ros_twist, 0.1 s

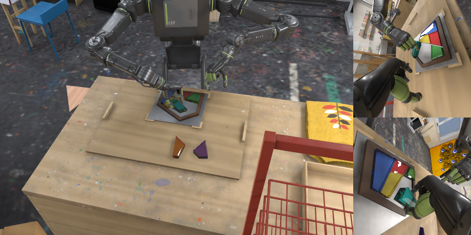R 460 -19 73, 34 29 -89, -64 77 0, 24, tips 15 19 124, 15 71 125, 6 45 63, -10 42 56, -22 41 51. L 425 164 144, 43 11 -90, -26 97 0, 42, tips 15 -8 125, 15 -86 125, 6 -44 74, -10 -40 66, -21 -39 59. Base. Camera 1580 54 1111, -70 -5 -71, -3 100 -4

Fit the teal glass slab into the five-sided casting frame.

right_twist: {linear: {x: -0.003, y: 0.010, z: -0.017}, angular: {x: -0.04, y: -0.10, z: 0.09}}
right_gripper: {position: 0.008}
right_thumb: {thumb_x: 0.000, thumb_y: 0.000, thumb_z: 0.000}
right_index: {index_x: 0.000, index_y: 0.000, index_z: 0.000}
right_middle: {middle_x: 0.000, middle_y: 0.000, middle_z: 0.000}
right_ring: {ring_x: 0.000, ring_y: 0.000, ring_z: 0.000}
right_little: {little_x: 0.000, little_y: 0.000, little_z: 0.000}
left_twist: {linear: {x: 0.000, y: 0.000, z: 0.000}, angular: {x: 0.00, y: 0.00, z: 0.00}}
left_gripper: {position: 0.043}
left_thumb: {thumb_x: 0.000, thumb_y: 0.000, thumb_z: 0.000}
left_index: {index_x: 0.000, index_y: 0.000, index_z: 0.000}
left_middle: {middle_x: 0.000, middle_y: 0.000, middle_z: 0.000}
left_ring: {ring_x: 0.000, ring_y: 0.000, ring_z: 0.000}
left_little: {little_x: 0.000, little_y: 0.000, little_z: 0.000}
cmd_vel: {linear: {x: 0.000, y: 0.000}, angular: {z: 0.00}}
